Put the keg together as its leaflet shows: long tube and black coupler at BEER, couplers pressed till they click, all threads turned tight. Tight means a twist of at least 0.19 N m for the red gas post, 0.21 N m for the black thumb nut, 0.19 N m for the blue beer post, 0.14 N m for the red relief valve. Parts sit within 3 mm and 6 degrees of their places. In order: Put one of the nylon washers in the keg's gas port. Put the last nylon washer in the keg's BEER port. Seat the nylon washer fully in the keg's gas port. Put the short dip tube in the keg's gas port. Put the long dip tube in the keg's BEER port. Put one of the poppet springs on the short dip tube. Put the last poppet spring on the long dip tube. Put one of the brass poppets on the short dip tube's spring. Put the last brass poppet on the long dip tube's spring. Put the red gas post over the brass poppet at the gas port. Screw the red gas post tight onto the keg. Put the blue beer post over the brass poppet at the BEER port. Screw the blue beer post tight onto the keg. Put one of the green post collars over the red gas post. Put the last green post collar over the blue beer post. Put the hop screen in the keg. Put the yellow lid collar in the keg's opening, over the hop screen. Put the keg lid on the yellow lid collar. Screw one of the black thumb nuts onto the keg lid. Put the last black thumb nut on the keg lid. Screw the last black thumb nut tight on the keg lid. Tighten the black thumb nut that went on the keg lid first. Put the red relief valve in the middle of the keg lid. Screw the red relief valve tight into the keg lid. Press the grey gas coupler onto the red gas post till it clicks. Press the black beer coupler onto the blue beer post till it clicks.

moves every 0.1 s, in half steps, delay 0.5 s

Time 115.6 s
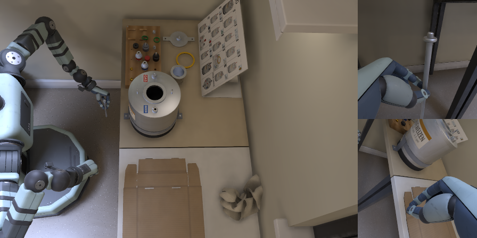C566 R444832338500600500574500567000t513537604i514546605m505537557r492535550e391803272 L440929453518563425402502479000t513468604i513452606m506463556r492465550e374848513

hold
R498496498
hold
hold
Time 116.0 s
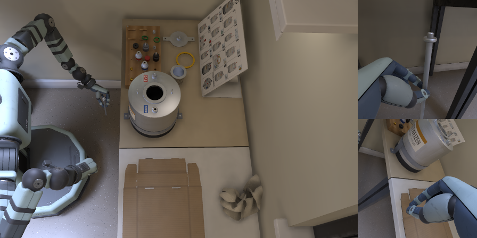C566 R444827338500600500574500567000t513537604i514546605m505537557r492535550e391797272 L440924453518563425402502479000t513468604i513452606m506463556r492465550e375842512

R498494500 L498494500
R498482500e500482500 L498482500e500484500
R498466500e500466500 L498466500e502468498
R498454500e502456502 L500454500e500456500
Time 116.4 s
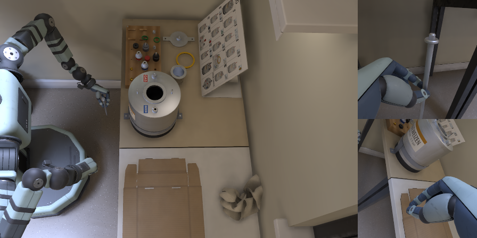C566 R444827338500600500574501567000t513537604i514546605m505537557r492535550e391797272 L440924453518563425402502479000t513468604i513452605m506463556r492465550e375842512

R498446498e502452502 L498446500e496452503
R498448498e500452502 L498448500e498452502
R498456500e500456502 L498454500e502458500
R498460500e500460502 L500460500e502462500
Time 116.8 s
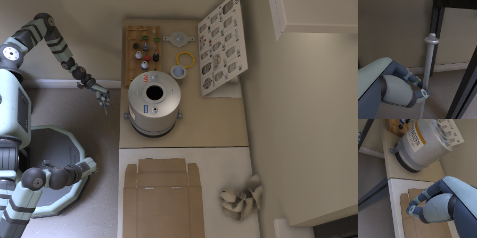C566 R444824338500600500574500567000t513537604i514546605m505537557r492535550e391793272 L440921453518563425402502479000t513468604i513452605m506463556r492465550e375838512

R498462500e500462500 L500462500e500464500
R498464500e500462500 L498464500e500464498
R498470500e502466498 L498470500e505468495
R498484498e502480498 L498484498e507482494
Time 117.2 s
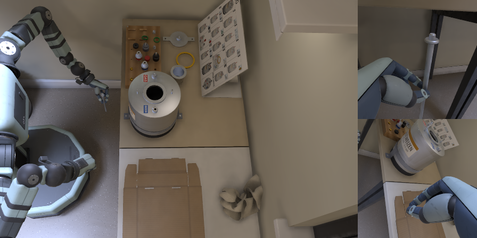C566 R444814338500600500574500567000t513537604i514546605m505537557r492535550e391786272 L440911453518563425402502479000t513468604i513452605m506463556r492465550e374830513

hold
hold
L500496500
hold
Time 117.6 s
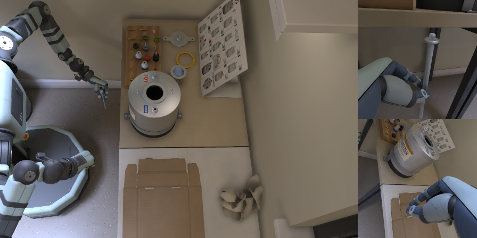C566 R444806338500600500574500567000t513537604i514546605m505537557r492535550e391777272 L440903453518563425402502479000t513468604i513452605m506463556r492465550e374822513

hold
L500484500
R498498500 L500468500
L498450498
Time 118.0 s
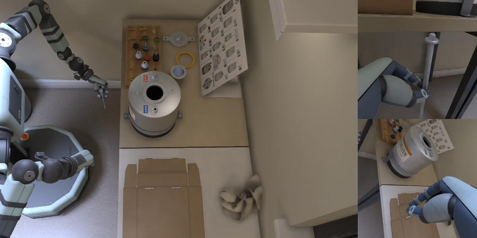C566 R444805338500600500574501567000t513537604i514546605m505537557r492535550e391775272 L440901453518563424402502479000t513468604i513452605m506463556r492465550e375820512

L498434498500502500500
L500420498
L500410498500504498500
L500406498i501506498
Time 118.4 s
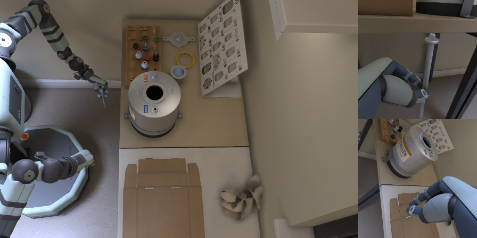C566 R444804338500600500574501567000t513537604i514546605m505537557r492535550e391775272 L440899453518563424402502479000t513468604i513452605m506463556r492465550e374818513

L500404498500504500500t501493498i501507498
L502404498500504500500t501495498i501505498m500500499
L499406496500504500500
L499404496500506500500
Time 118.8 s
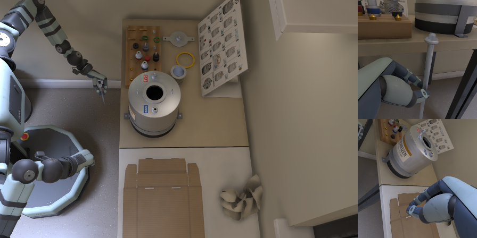C566 R444804338500600500574500567000t513537604i514546605m505537557r492535550e391775272 L440887453517563424402502479000t513468604i513452605m506463556r492465550e370810516

L500406498t501495499
L500406498500504500500
L502406498500504500500
L510408500500504500500
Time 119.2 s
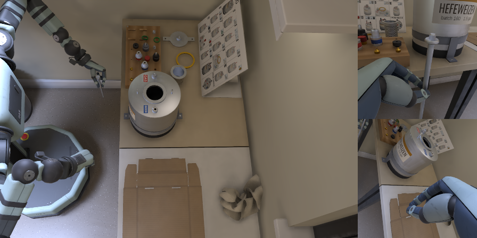C566 R444804338500600500574500567000t513537604i514546605m505537557r492535550e391775272 L441864452516563424402503482000t513469604i513452605m506463556r492465550e358799519

L519410502502504500500
L532416506502504500500
L546422507500504500500
L563436509500504500500
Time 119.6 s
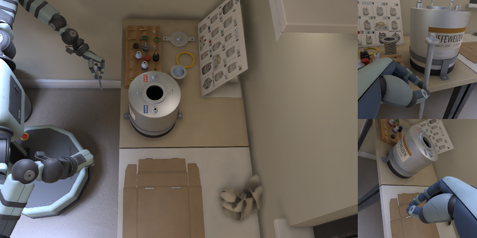C566 R444804338500600500574501567000t513537604i514546605m505537557r492535550e391775272 L442843452514562423401503485000t513469605i514452605m506463555r492465550e351796520

L574450513500504500500e572484493
L583466516500504500500
L589482516500504500500
L592492518
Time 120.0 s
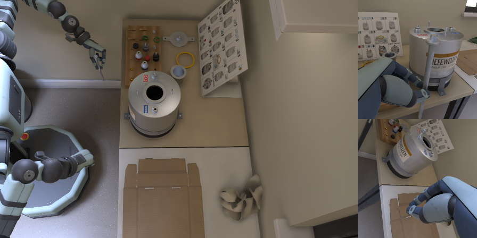C566 R444804338500600500574500567000t513537604i514546605m505537557r492535550e391775272 L447824452512562423401503487000t513469605i514452605m506463555r492465550e357792520

L592502518500502498500
L592510518500504498500
L590516518
L585526517500502500500t501494498m500500501
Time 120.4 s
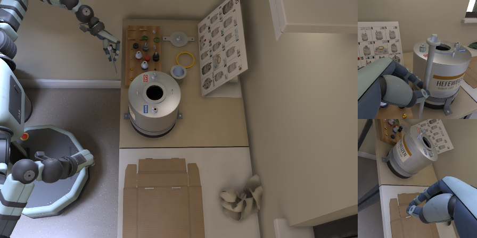C566 R444804338500600500574500567000t513537604i514546605m505537557r492535550e391775272 L462815455509562422401502490000t513469605i514452605m506463555r492465550e369789518

L581538514
L566552511498500500500
L549560508498500498500
L529554504500500498500
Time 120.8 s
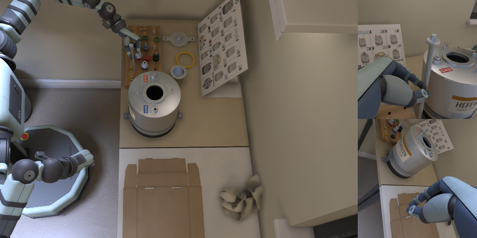C566 R444804338500600500574500567000t513537604i514546605m505537557r492535550e391775272 L482815459507562422400503493000t513469605i514452605m506463555r492465550e386787513

L515540501
L504524499500500500500
L498508500
hold
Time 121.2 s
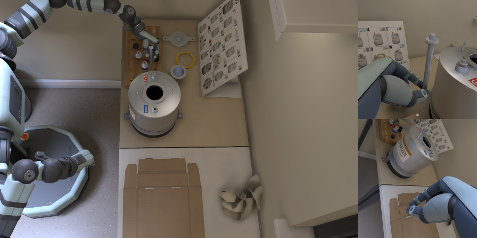C566 R444804338500600500574500567000t513537604i514546605m505537557r492535550e391775272 L501825462505561421400502495000t513468604i514452605m506463556r492465550e404790501

hold
hold
hold
hold
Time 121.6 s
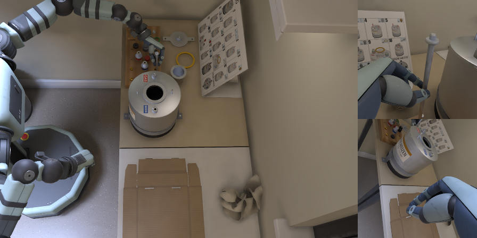C566 R444804338500600500574500567000t513537604i514546605m505537557r492535550e391775272 L504833463505561421400502496000t513468604i514452605m506463556r492465550e406793499

L496496499
hold
hold
hold
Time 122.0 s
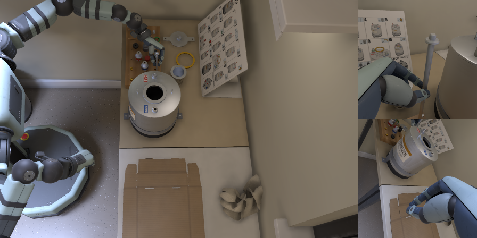C566 R444804338500600500574500567000t513537604i514546605m505537557r492535550e391775272 L504833463505561421400502496000t513468604i514452605m506463556r492465550e406793499

L496506503
L495514503
L495518503500500502500
L495516503
L496516503500500502500
L497516505
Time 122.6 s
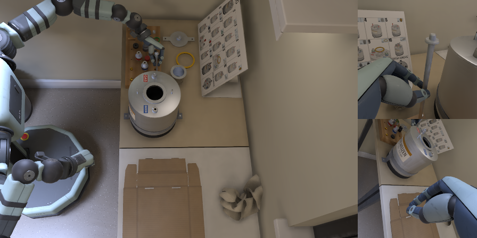C566 R444804338500600500574500567000t513537604i514546605m505537557r492535550e391775272 L504833463505561421400503496000t513468604i514452605m506463556r492465550e406793499

L496508503
L496502501
hold
hold
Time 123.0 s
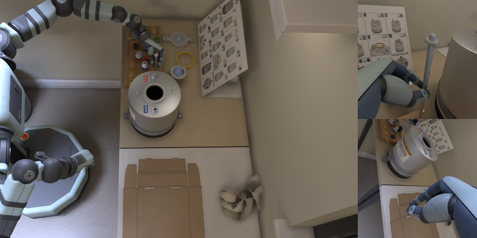C566 R444804338500600500574500567000t513537604i514546605m505537557r492535550e391775272 L503837463504562421400501496000t513468604i514452605m506463556r492465550e406794499

hold
hold
L498500498
L498502498
hold
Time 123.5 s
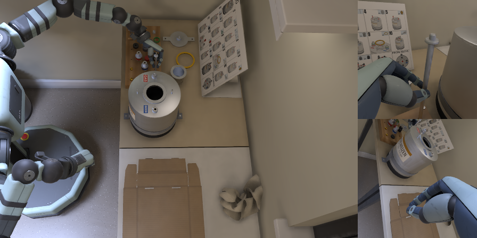C566 R444804338500600500574500567000t513537604i514546605m505537557r492535550e391775272 L503839464504562421400501496000t513468604i514452605m506463556r492465550e406795499

L498502500
hold
L496502501
L496502501
L498502500
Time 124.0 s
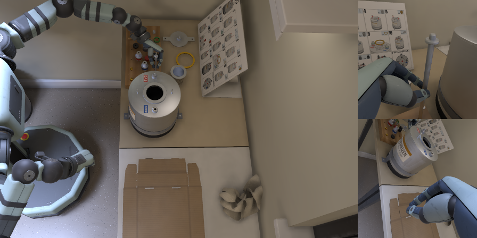C566 R444804338500600500574500567000t513537604i514546605m505537557r492535550e391775272 L503840464504562421400501496000t513468604i514452605m506463556r492465550e406796499

L498502500
L498504498
L498508498
L498508500
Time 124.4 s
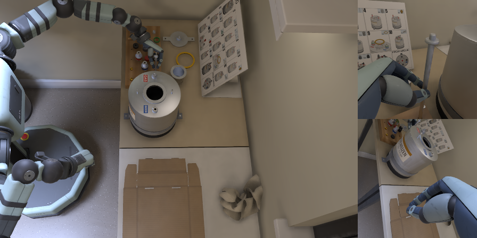C566 R444804338500600500574500567000t513537604i514546605m505537557r492535550e391775272 L503840464504562421400501496000t513468604i514452605m506463556r492465550e406796499

L498508500
L498510500
L498510500
L498510500
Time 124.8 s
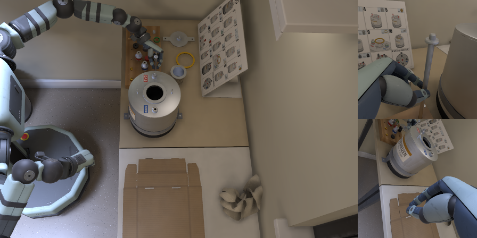C566 R444804338500600500574500567000t513537604i514546605m505537557r492535550e391775272 L503842464504562421400501496000t513468604i514452605m506463556r492465550e406797499

L498510500
L498510498
L498508498
L498506500
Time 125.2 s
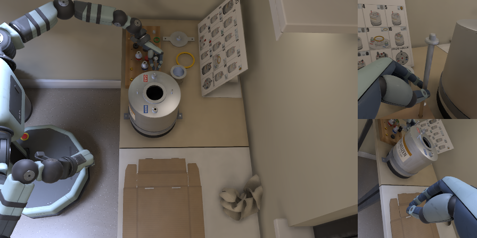C566 R444804338500600500574500567000t513537604i514546605m505537557r492535550e391775272 L503844464504562422400501496000t513468604i514452605m506463556r492465550e407798499

L496506501
L496504501
L498504500
hold
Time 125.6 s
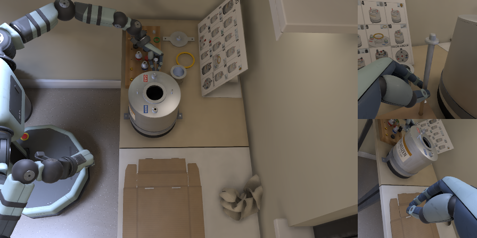C566 R444804338500600500574500567000t513537604i514546605m505537557r492535550e391775272 L503846464504562422400501496000t513468604i514452605m506463556r492465550e407799498

hold
hold
Lt501497499i500502499e501508496
L496498501500500502500t501500500i500501500
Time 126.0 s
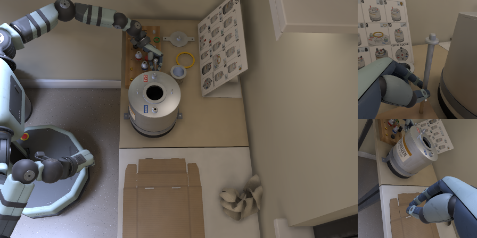C566 R444804338500600500574500567000t513537604i514546605m505537557r492535550e391775272 L503848464504562422400501496000t513468604i514452605m506463556r492465550e407800498

L498498500500498502500t500501500i500499500
Lt500501500
Lt500501500i500499500
L496498501498500502500t500501500i500499500
